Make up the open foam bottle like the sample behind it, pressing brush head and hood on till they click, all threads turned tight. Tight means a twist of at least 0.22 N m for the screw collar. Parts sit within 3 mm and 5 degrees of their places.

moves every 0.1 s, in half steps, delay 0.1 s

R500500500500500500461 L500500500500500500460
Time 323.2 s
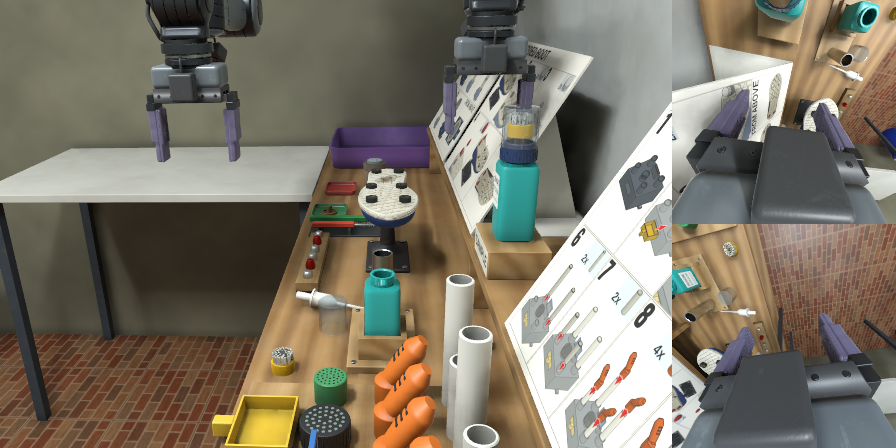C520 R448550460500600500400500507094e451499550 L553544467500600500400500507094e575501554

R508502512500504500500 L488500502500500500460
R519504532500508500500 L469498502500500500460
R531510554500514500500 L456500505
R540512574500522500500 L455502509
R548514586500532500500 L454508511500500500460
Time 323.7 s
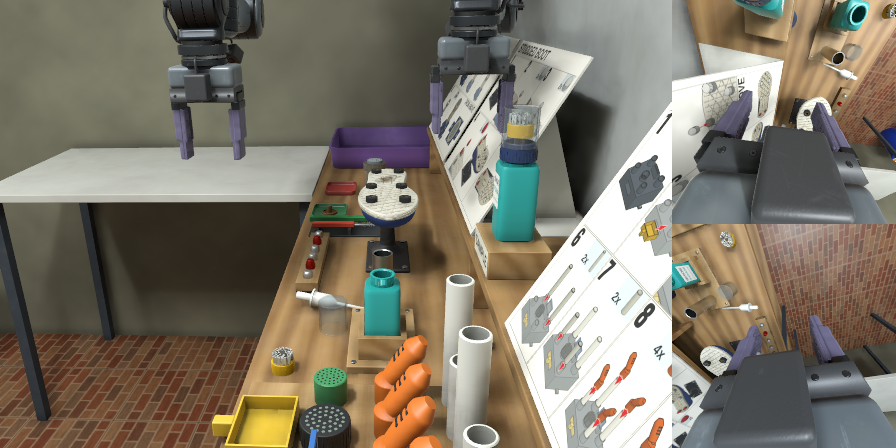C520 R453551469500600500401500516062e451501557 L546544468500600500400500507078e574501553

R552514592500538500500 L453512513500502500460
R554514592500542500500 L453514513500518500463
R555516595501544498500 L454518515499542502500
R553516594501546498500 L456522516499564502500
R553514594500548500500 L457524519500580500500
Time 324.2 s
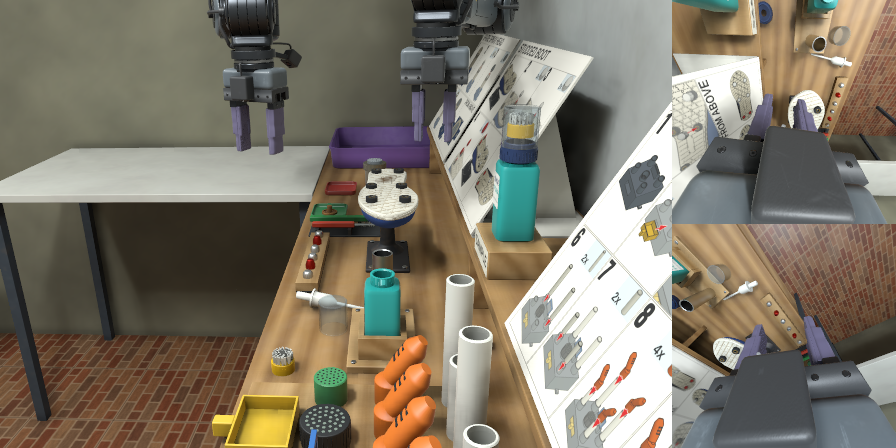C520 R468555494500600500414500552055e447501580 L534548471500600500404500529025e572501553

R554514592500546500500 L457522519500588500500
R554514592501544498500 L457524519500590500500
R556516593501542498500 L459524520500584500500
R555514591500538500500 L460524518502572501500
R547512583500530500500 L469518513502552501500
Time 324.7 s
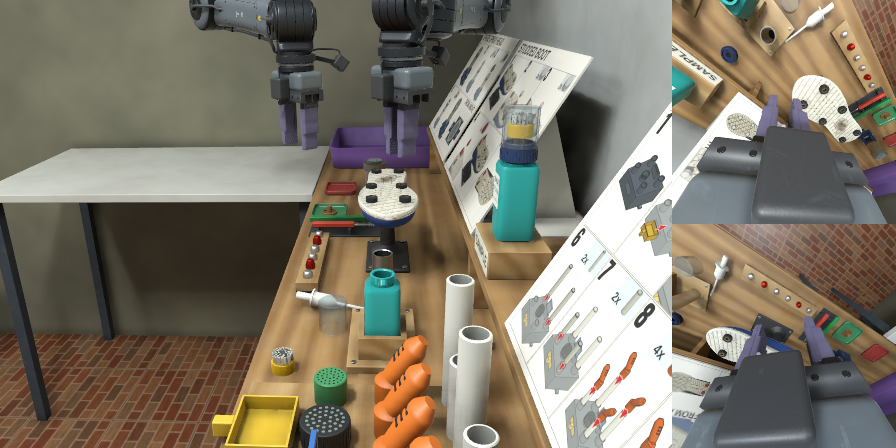C520 R483559520500600500443500582055e434497592 L522555476500600500455500589020e569501554

R538510568501522498500 L480510507499526502500
R531508550501514498500 L492504503499510502500
R518504529502508501500
R506502511 L498500499500500500500
hold
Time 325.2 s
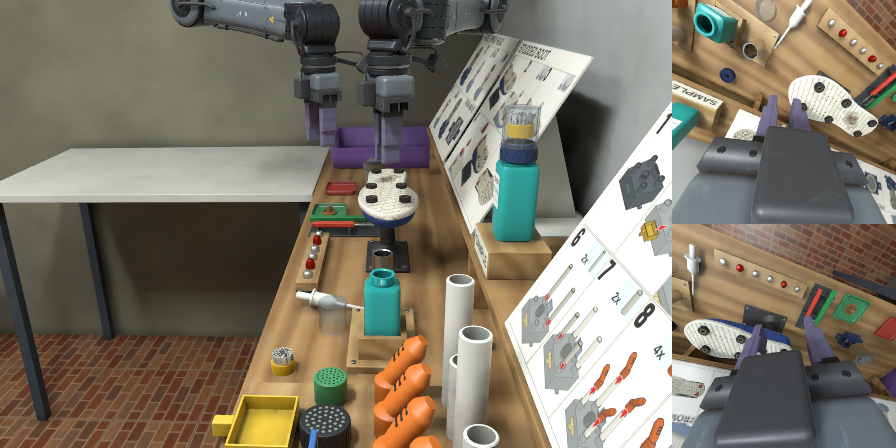C520 R490561535499600500457500590055e424495590 L518557478500600500473500596020e567501553

R502500501
hold
hold
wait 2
B500498502
B500496507
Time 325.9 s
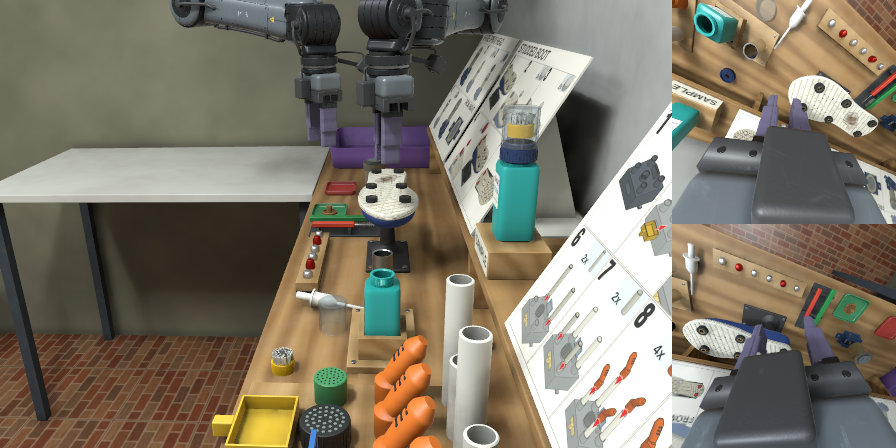C520 R491561535500600500457500590055e425495590 L518557478500600500473500596020e567501553

B501493511
B501490515
B501486520
B502483524
L500500500 B502481528
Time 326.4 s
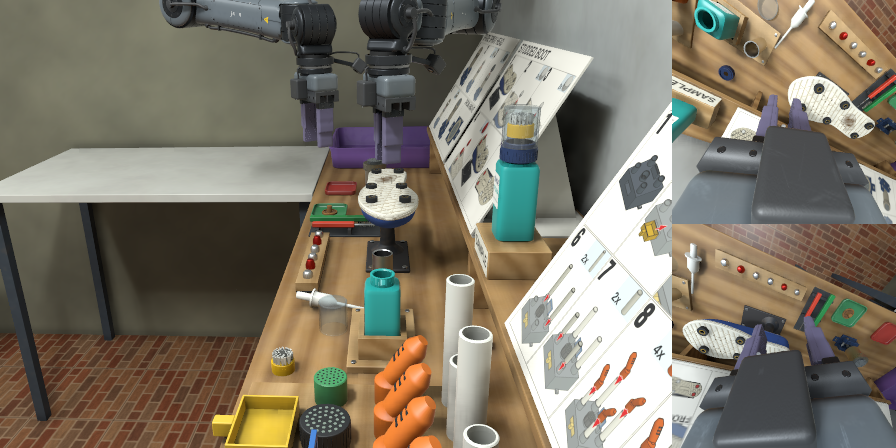C520 R488561534500600500453500588055e419495585 L518557478500600500468500595020e564501556

B503479532
B503476537
B503473541
B503471544
B504469547
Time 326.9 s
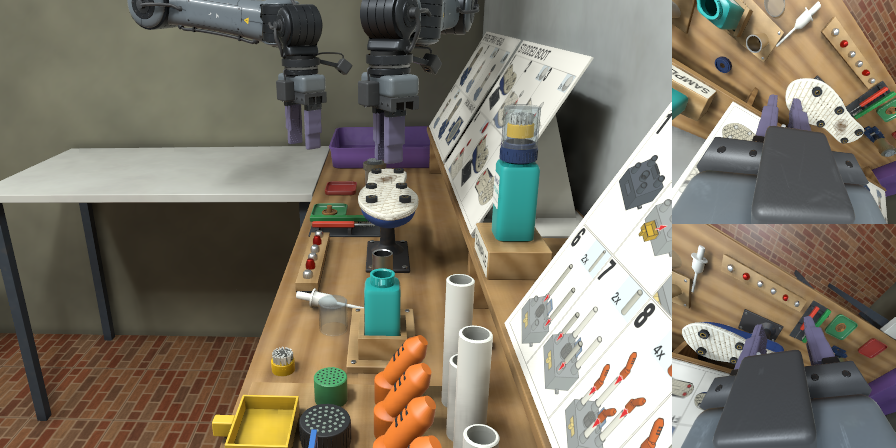C520 R481561530499600500442500581055e406495572 L519557479500600500456500590020e553501561

B505466551
B505463555
B505461558
B506460561
B507458564
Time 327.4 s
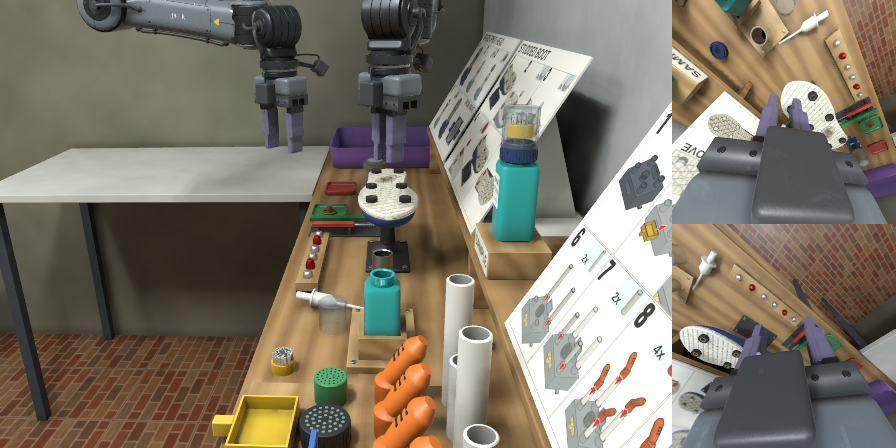C520 R472561522499600500427500568055e390495548 L519557479500600500439500579020e536501567

B507455567
B507454570
B507452572
B507451574
B508450577
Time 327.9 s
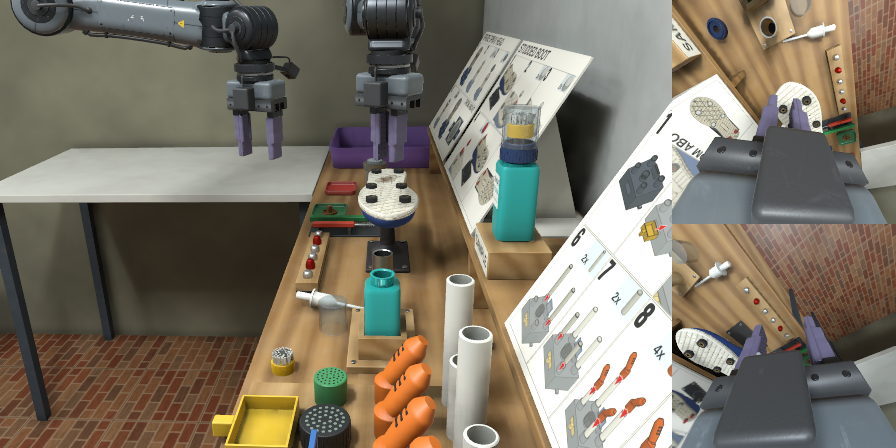C520 R463561509499600500412500547055e377495513 L519557480500600500421500561020e513501570

B508448579
B508447580
B509446582
B509445583
B509444584
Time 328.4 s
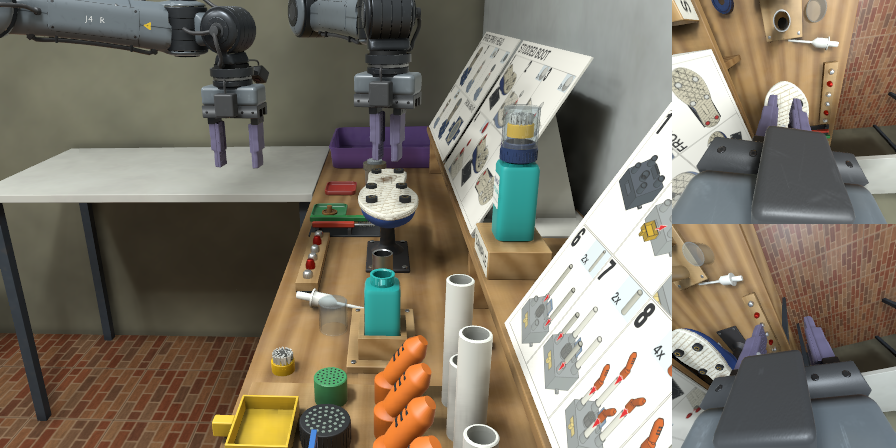C520 R456561492499600500402500518055e373495470 L518557482500600500406500534020e486501565

B509444584
B509444585
B510444586
B510443587
B509443586
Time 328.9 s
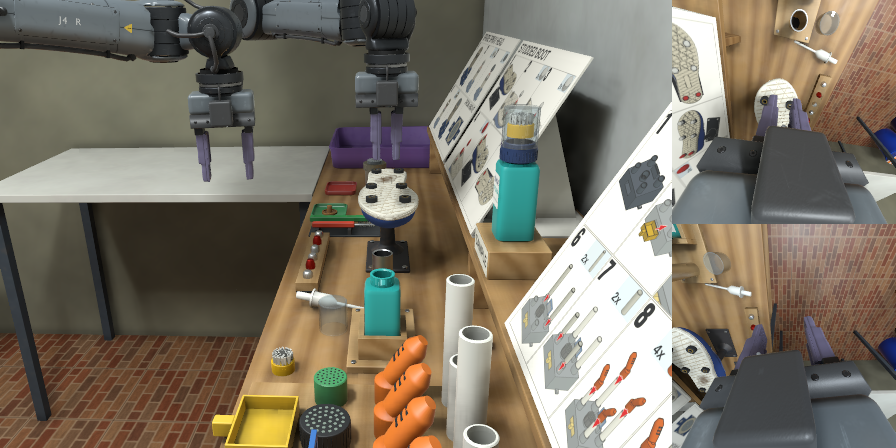C520 R455561473500600499401500485055e384495425 L518557483500600500400500502020e460501551

B509443586
B509444585
B509445584
B509445583
B509446582
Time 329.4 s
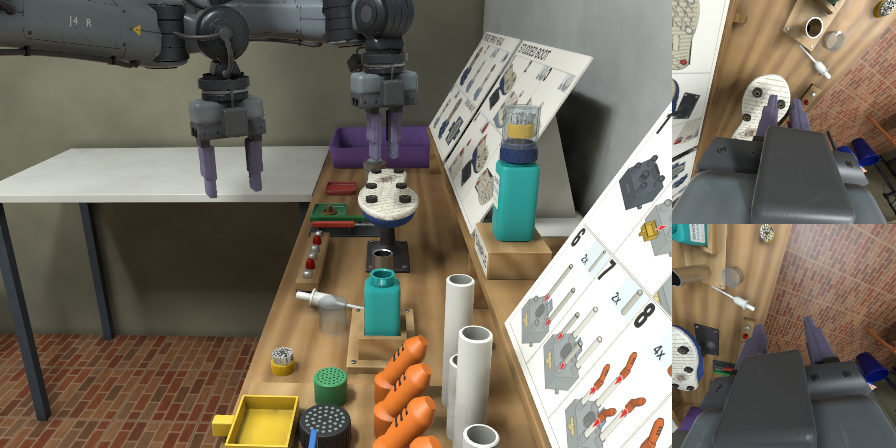C520 R461561454500600499411500454055e409495385 L517557483500600500405500469020e440501529

B509447581
B508448580
B508448578
B508450575
B507451573
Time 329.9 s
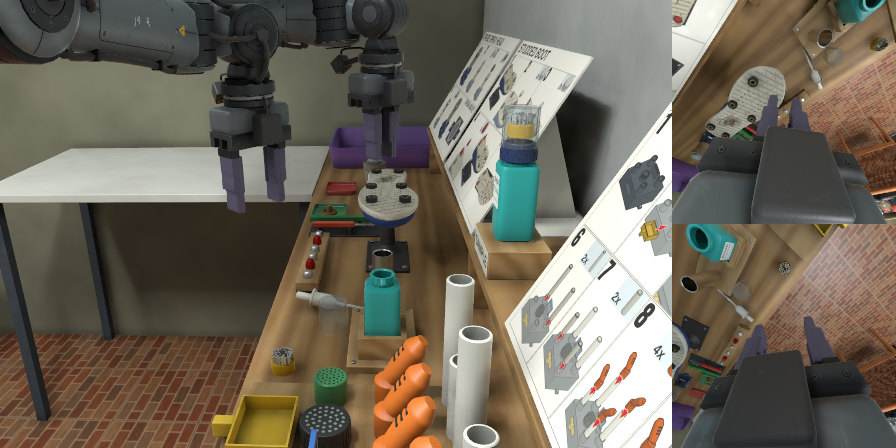C520 R472561438500600499430500429055e443495357 L516557484500600500419500442020e428501504

B507453571
B507455568
B506457566
B506459563
B506461559
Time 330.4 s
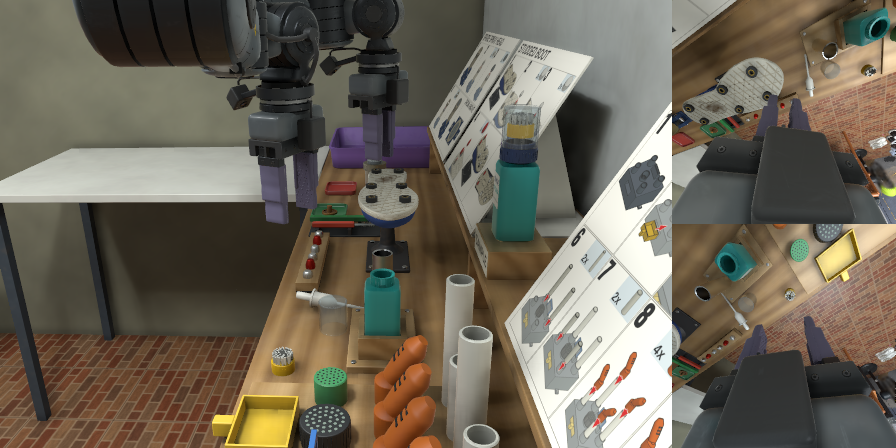C520 R485561428500600499451500413055e478495343 L515557484500600500437500422020e425501480

B505462556
B504464553
B504467550
B504470546
B504473542
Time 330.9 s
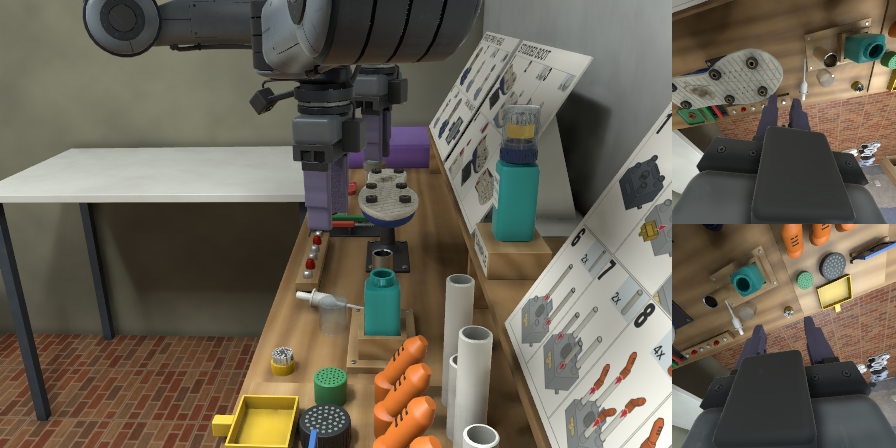C520 R496561423500600499471500404055e508495338 L514557483500600500455500411020e427501461

B503475538
B502477534
B502480530
B502483526
B502485522
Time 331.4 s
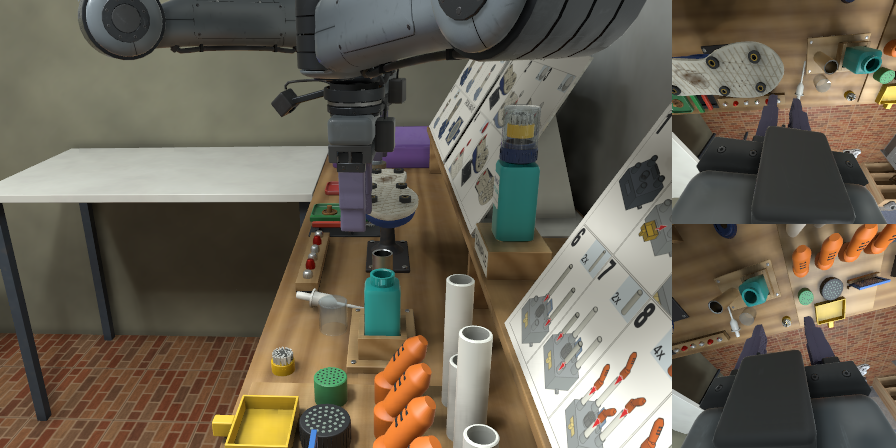C520 R505561421500600500485500401055e528495338 L514557483500600500468500405020e431501449

B501488517
B501491513
B500495509
B500498504
hold
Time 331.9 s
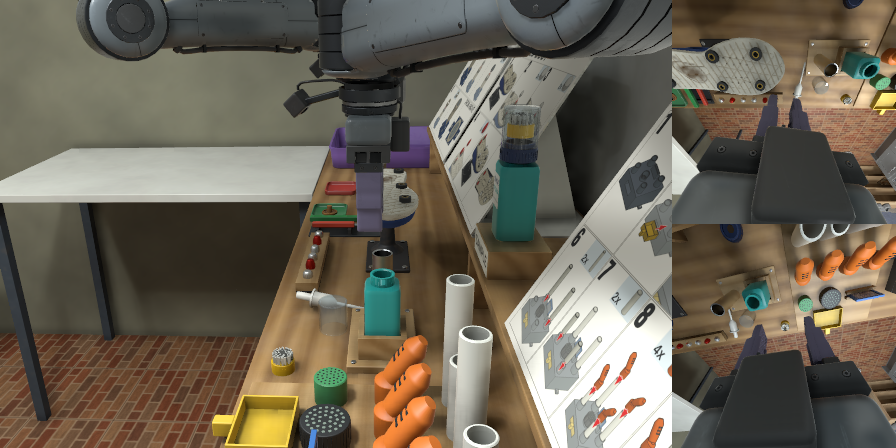C520 R508561421500600500491500400055e537495339 L514557483500600500474500403020e433501444

hold
hold
hold
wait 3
R513518510500500496500 L478512495
R527536522499500487500 L453526489
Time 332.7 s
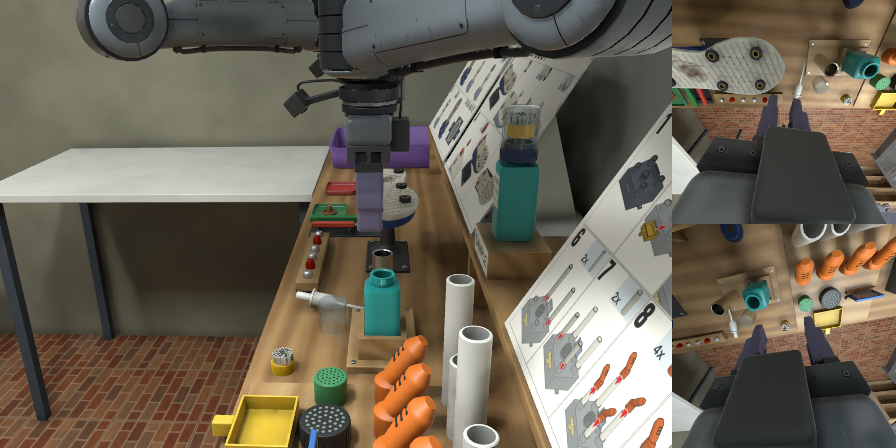C520 R508561421500600500491500400055e537495339 L513557483500600500474500403020e433501444

R538554533499500478500 L429540483
R551566539496502468500 L421546482501498498500
R556570541494502463500 L414550479
R558570542496502459500 L414550479
R560572543496502459500 L425542481498500499500
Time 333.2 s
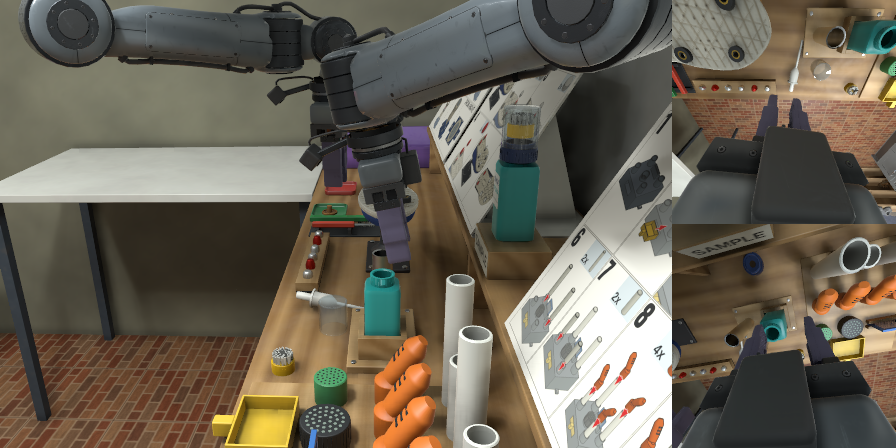C520 R520577429524597497490499400055e546498359 L495567479501600500475500403020e416501438

R560570543496500464500 L441534486
R553566538496500472500 L463522491
R547562528499500482500 L480510496
R540556513 L494504498
R534552501
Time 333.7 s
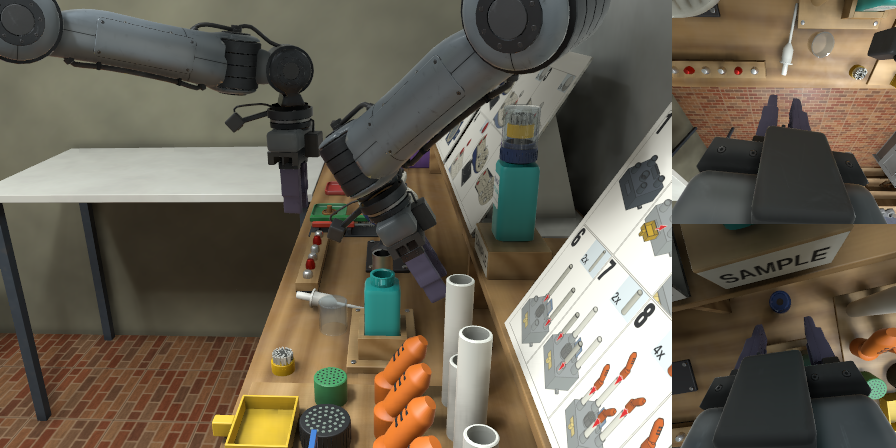C520 R535596440552585494489500401055e539499381 L481575475501600499475500403020e404499433

R530548495500500500500 L501500498
R525540498
R514524497
hold
hold
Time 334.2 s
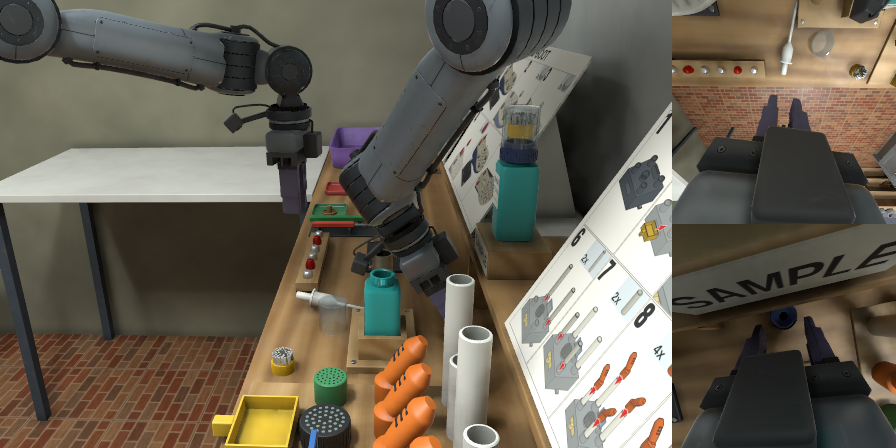C520 R542607440553584494489500401055e533500383 L481575475501600499475500403020e404499433

hold
hold
R509512499499500497500
R518526499500500496500
R519530501
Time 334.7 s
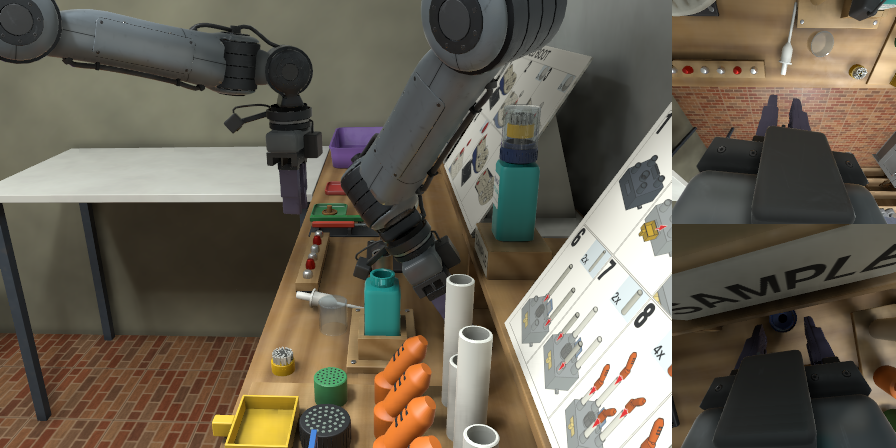C520 R544609440554584494489500401055e532500384 L481575475501600499475500403020e404499433

R518526499
R516524498
R514524497
R509514499
hold
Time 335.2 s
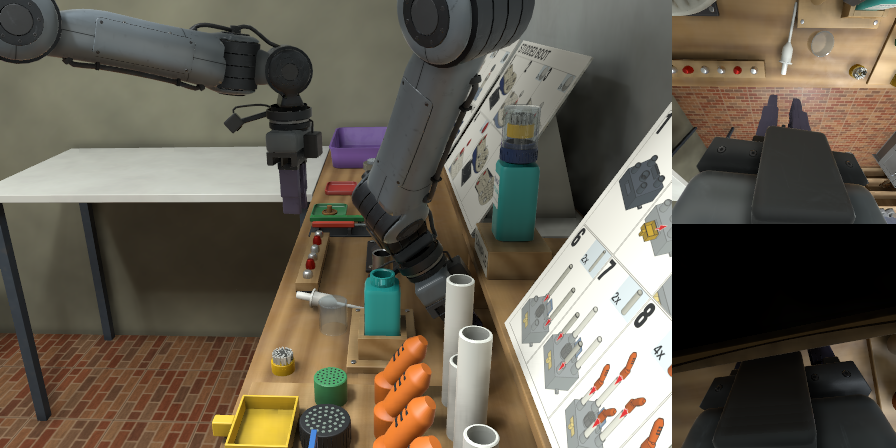C520 R548616440555583494489500401055e528499390 L481575475501600499475500403020e404499433

hold
R501500498500500500478
hold
hold
hold
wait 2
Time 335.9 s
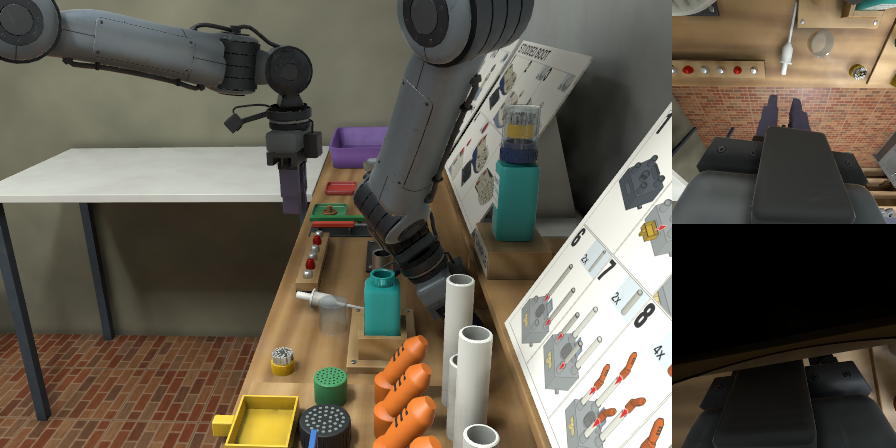C520 R548616440555584494489500401045e528499391 L481575475501600499475500403020e404499433

hold
hold
R486478503 L500520500
R472456505e528506464 L500544500
R464444504 L500564500
R463438506 L502576501
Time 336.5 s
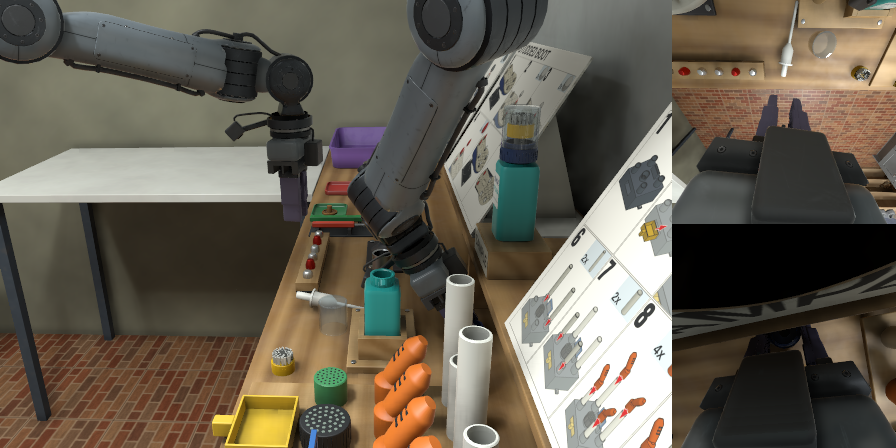C520 R545611440554584494489500401045e531500386 L481580475501600499475500403020e404500435

R461436505500494500500 L502580501
R462432503499486502500 L500578500
R461422499499468508500 L501564498
R458412497498448514500 L503548499
R456408492495434517500 L503530497
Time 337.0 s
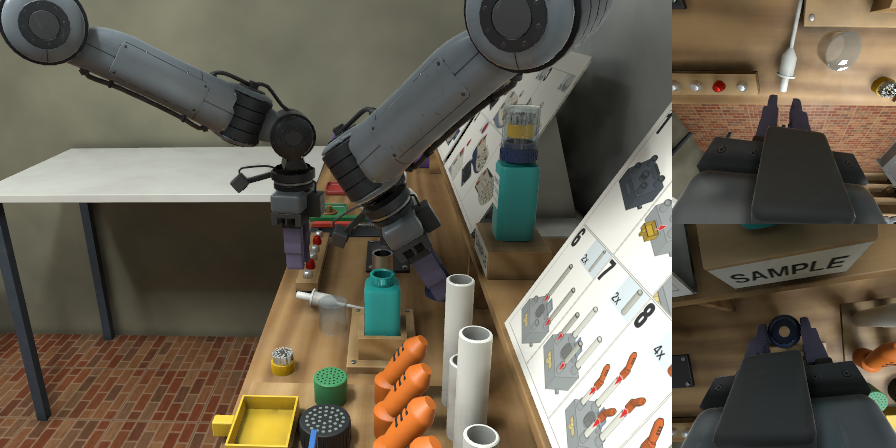C520 R534593441552586501502500400045e544499379 L481601475501600499475500403020e409501444

R452410490491424520500e594464453 L502514501
R449422481489418521500e573466431
R453436467487416521500e538474405 L500502500
R451454451483414519500
R450468438482412516500
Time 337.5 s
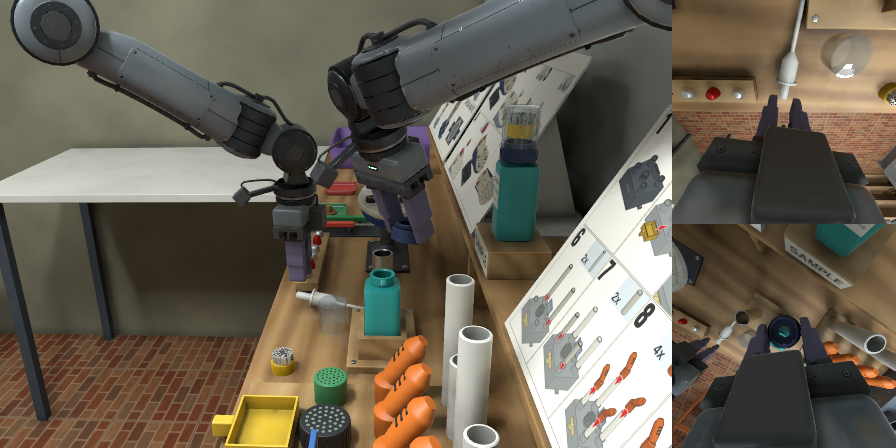C520 R521570436526594521567499426045e565491362 L482605475501600499475500403020e412501445

R454484420479410513500
R458496404477410508500
R476510398475412502500
R497522403474416500500
R520530422479432498500
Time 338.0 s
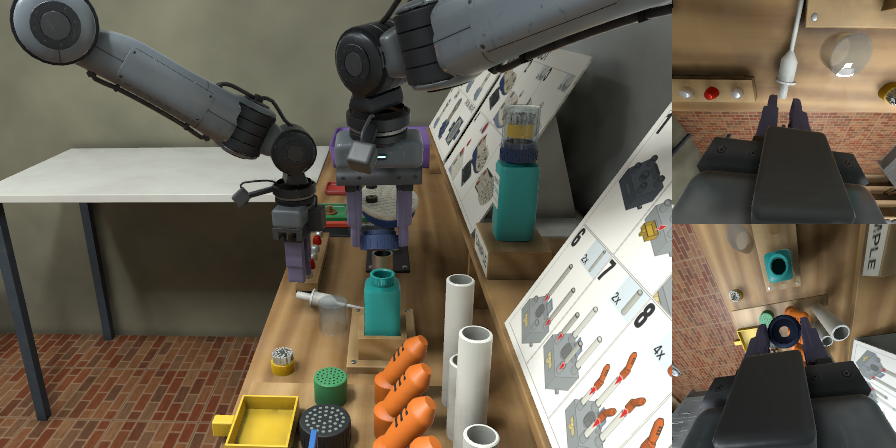C520 R511567413501599511600499502045e559486336 L481605475501600499475500403020e412501445

R531532448486454498500e517490496
R529524473492476499500e516494503
R515514489496490498500
R504506495
hold
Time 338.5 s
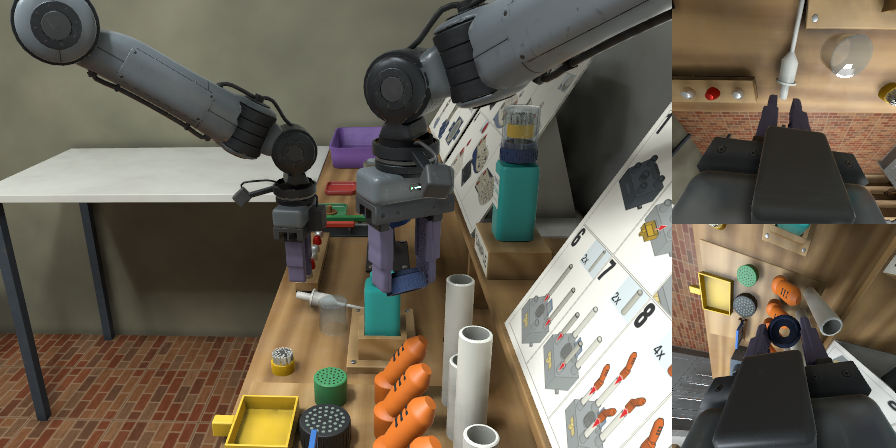C520 R516573400500600500592500540045e561483333 L481605475501600499475500403020e412501445

hold
hold
L502516501
L503530499
L503534499
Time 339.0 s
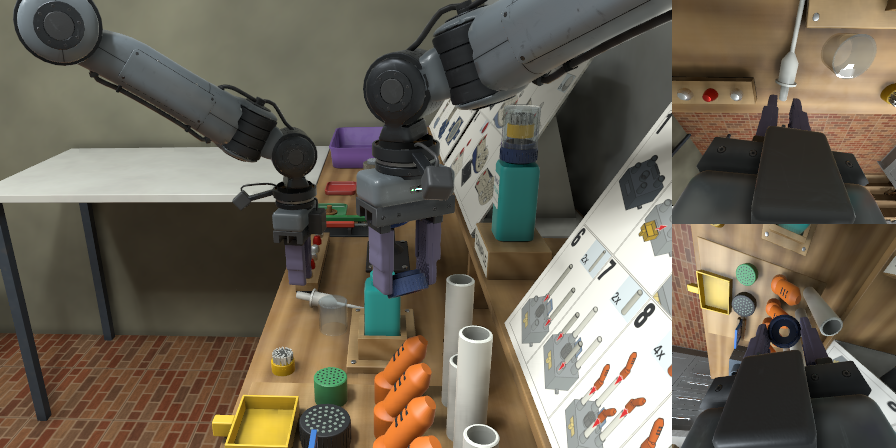C520 R517573400501600500592500540045e561483333 L482608475501600499475500403020e413501446

L500532500
L502530501
L501528498
L500516500
hold
